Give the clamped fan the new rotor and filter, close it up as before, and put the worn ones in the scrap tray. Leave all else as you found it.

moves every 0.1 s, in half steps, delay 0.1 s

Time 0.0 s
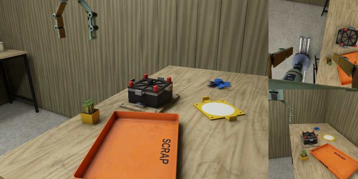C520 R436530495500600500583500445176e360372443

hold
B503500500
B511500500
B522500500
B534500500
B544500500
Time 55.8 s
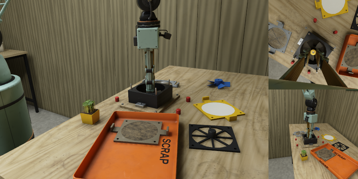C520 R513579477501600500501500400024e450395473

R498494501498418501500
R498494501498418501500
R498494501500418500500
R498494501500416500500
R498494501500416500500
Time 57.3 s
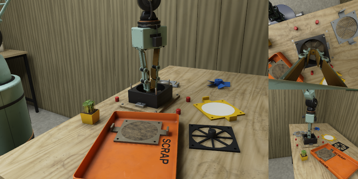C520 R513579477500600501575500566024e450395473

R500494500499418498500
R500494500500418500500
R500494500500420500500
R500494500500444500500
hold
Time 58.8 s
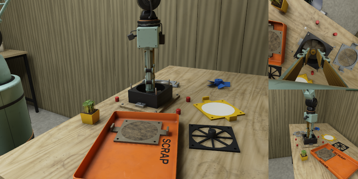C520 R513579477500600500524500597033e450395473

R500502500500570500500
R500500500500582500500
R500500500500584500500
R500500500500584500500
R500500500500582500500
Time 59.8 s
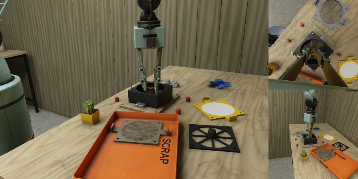C520 R513579477500600500599500486033e450395473

R500500500500582500500
R500500500500584500500
R500500500500584500500
R500500500500582500500
R500500500500582500500
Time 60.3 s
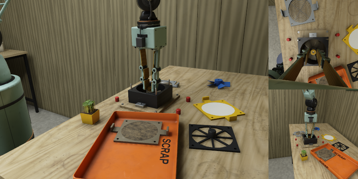C520 R513579477500600500562500421033e450395473

R500500500500582500500
R500500500500584500500
R500500500500582500500
R500500500500582500500
R500500500500582500500
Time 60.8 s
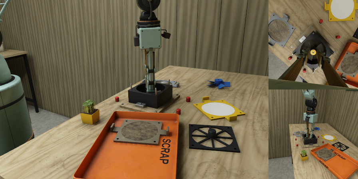C520 R513579477500600500491500400033e450395473

R500500500500584500500
R500500500500584500500
R500500500500582500500
R500500500500582500500
R500500500500584500500
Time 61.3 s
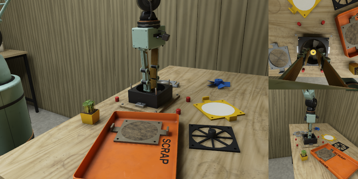C520 R513579477500600500425500434033e450395474

R500498500500584500500
R500500500500582500500
R500500500502582499500
R500500500502582499500
R500500500500582500500
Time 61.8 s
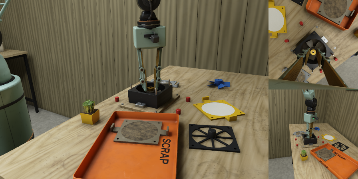C520 R513579477500600500400500505033e450395473

R500500500500584500500
R500500500500582500500
R500500500500582500500
R500500500500582500500
R500500500500560500500
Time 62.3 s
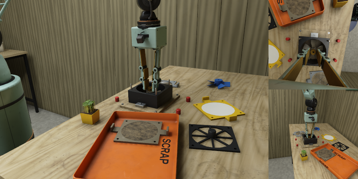C520 R513579477500600500431500572033e450395473

hold
R500500500500504500500
hold
R500500500500500500467
hold
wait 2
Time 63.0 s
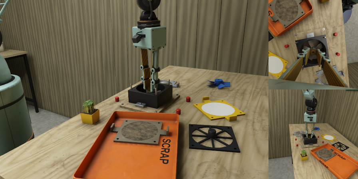C520 R513579477500600500440500580029e450395473

hold
hold
R500500500500498500500
R500498500500488500500
R500494500500472500500
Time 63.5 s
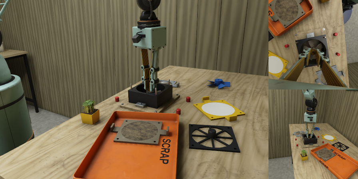C520 R513579477500600500439500579024e450395473

R498494501500450500500
R498494501500430500500
R500494500500420500500
R500494500500418500500
R500494500500418500500
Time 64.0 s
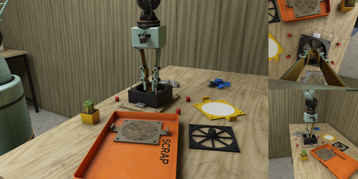C520 R513579477500600500406500535024e450395473

R498494501500416500500
R498494501500416500500
R498494501500418500500
R500494500500418500500
R500494500500416500500
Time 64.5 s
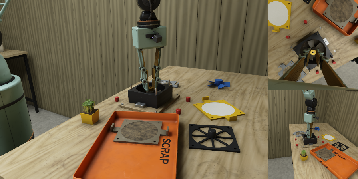C520 R513579477500600500408500461024e450395473

R498494501500416500500
R498494501500418500500
R498494501500418500500
R498494501500418500500
R498494501500418500500
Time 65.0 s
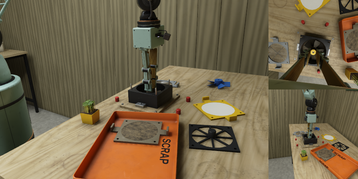C520 R513579477500600500461500408024e450395473

R498494501500416500500
R498494501500416500500
R498494501500416500500
R498494501500418500500
R500494500500418500500
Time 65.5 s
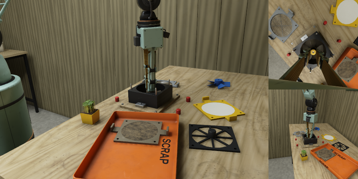C520 R513579477500600500536500407024e450395473

R498494501500418500500
R498494501500416500500
R498494501500416500500
R498494501500418500500
R500494500500418500500
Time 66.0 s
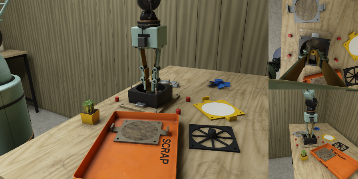C520 R513579477500600500590500457024e450395473

R498494501500418500500
R500494500500416500500
R498494501500416500500
R500496500500418500500
R498496501500418500500
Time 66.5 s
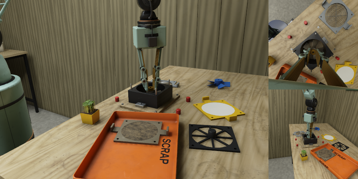C520 R513579477500600500595500531024e450395473

R500496500500416500500
R498496501500416500500
R500496500500418500500
R498496501500418500500
R500496500500418500500
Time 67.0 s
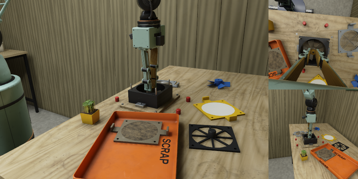C520 R513579477500600500547500588024e450395473

R498496501500438500500
R500496500500470500500
hold
hold
R500496500500502500510
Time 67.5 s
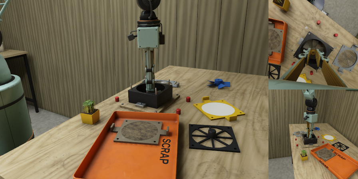C520 R513579477500600500513500599024e450395473

R500496500500502500509
hold
hold
R498500501500504500500
R498504501500518500500
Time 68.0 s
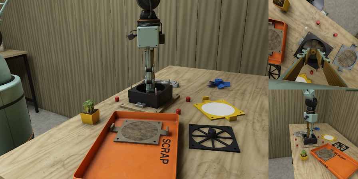C520 R513578477500600500514500599033e449394473

R500504500500536500500
R502504499500558500500
R500502500500574500500
R498500501500582500500
R500500500500582500500
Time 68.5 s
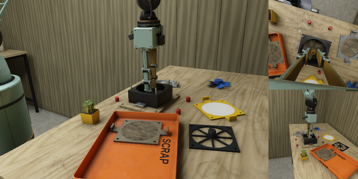C520 R513579477500600500558500582033e450395473

R500500500500582500500
R500500500500584500500
R500500500500584500500
R500500500500582500500
R500500500500582500500
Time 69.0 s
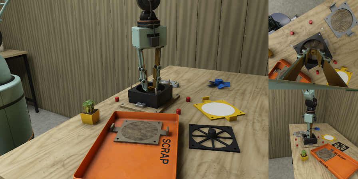C520 R513579477500600500598500519033e450395473

R500500500500582500500
R500500500500582500500
R500500500500584500500
R500500500500584500500
R500500500500582500500
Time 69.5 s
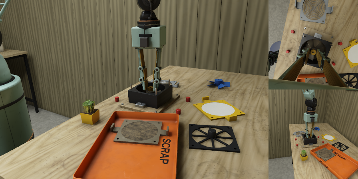C520 R513579477500600500584500446033e450395473

R500500500500582500500
R500500500500582500500
R500500500500584500500
R500500500500584500500
R500500500500582500500
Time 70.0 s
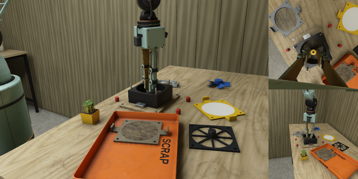C520 R513579477500600500524500403033e450395473

R500500500500582500500
R500500500500582500500
R500500500500582500500
R500500500500582500500
R500500500500584500500
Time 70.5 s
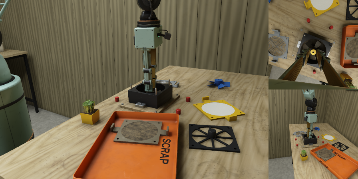C520 R513579477500600500450500413033e450395473

R500500500500584500500
R500500500500582500500
R500500500500582500500
R500500500500582500500
R500500500500584500500
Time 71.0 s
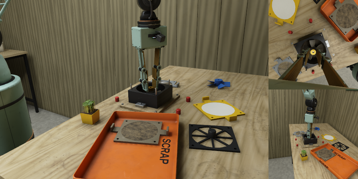C520 R513579477500600500404500472033e450395473

R500500500500584500500
R500500500500582500500
R500500500500582500500
R500500500500582500500
R500500500500582500500
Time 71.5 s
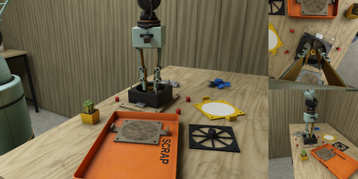C520 R513579477500600500411500546033e450395473

R500500500500576500500
R500500500500550500500
hold
hold
hold
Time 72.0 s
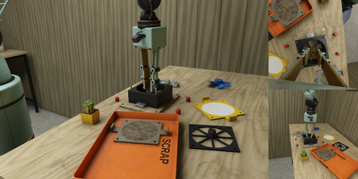C520 R513579477500600500440500580033e450395473

R500500500499500498467
hold
hold
hold
hold
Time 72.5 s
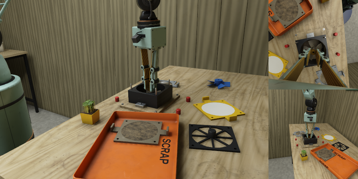C520 R513579477500600500440500580024e450395473

hold
R500498500501490502500
R500494500501474502500
R500492500500454500500
R498492501500434500500
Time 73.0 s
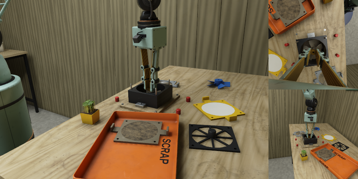C520 R513579477500600500430500572024e450395473

R498492501500422500500
R500492500500418500500
R500492500500416500500
R500492500500416500500
R498492501500418500500
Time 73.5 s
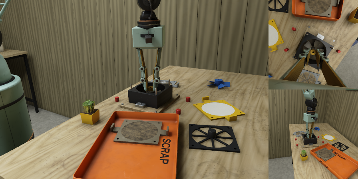C520 R513579477500600500400500508024e450395473

R498492501500418500500
R498492501500418500500
R500492500500416500500
R500492500500416500500
R498492501500418500500
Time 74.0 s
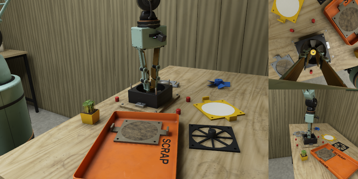C520 R513579477500600500423500437024e450394473

R498492501498418501500
R498492501500418500500
R498492501500416500500
R500492500500416500500
R498492501500418500500
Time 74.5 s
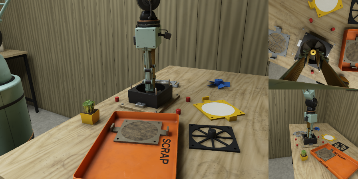C520 R513579477500600500488500401024e450394473

R498494501500418500500
R498494501500418500500
R498494501500416500500
R500494500500418500500
R498494501500418500500
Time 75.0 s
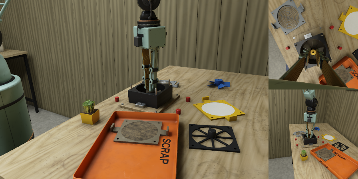C520 R513579477500600500560500420024e450395473

R498494501500418500500
R498494501500416500500
R500494500500416500500
R500494500500418500500
R498494501500418500500
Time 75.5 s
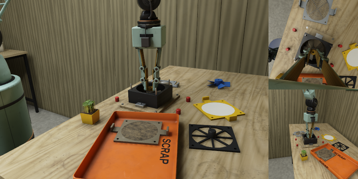C520 R513579477500600500599500483024e450395473

R498494501500418500500
R498494501500416500500
R500494500500416500500
R500494500500418500500
R500494500500418500500
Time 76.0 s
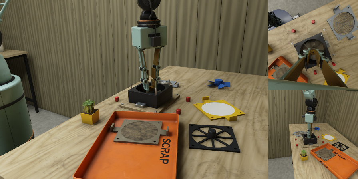C520 R513579477500600500583500556024e450394473

R498496501500416500500
R500500500500416500500
R500502500500418500500
R500500500500434500500
R500500500500464500500
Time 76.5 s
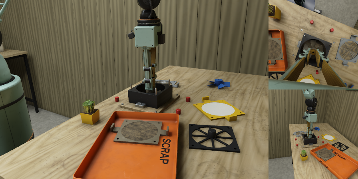C520 R513578477500600500523500597024e449394473

hold
hold
R500482500
R501464502
R513442510
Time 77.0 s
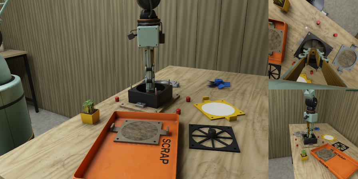C520 R513576477500600500514500599024e447392473

R530438520
R555452536
R578474549
R589496558
R592512558
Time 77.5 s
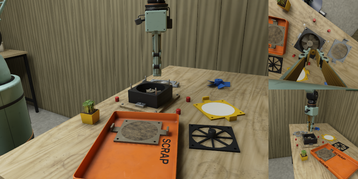C520 R526564485499600499514501599024e449394479

R588532556
R582548551
R567568545
R554582534
R535588523
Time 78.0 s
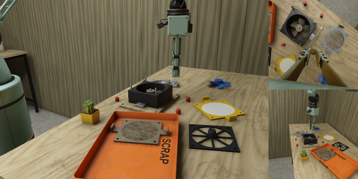C520 R546575498498600499514501599024e465411486

R520580513
R506564505
R501546502
R500526500
R500514500502500499516
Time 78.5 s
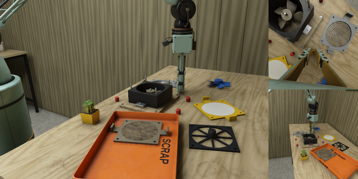C520 R550592500500600500514500599024e473419488

hold
R500504500500500500500
hold
hold
hold
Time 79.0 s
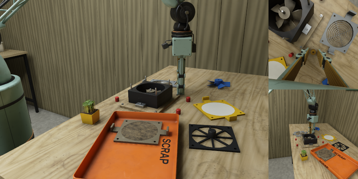C520 R550593500500600500514500599040e473420488

R498482501
R500464500
R496436498
R495420496
R484406489500502500500
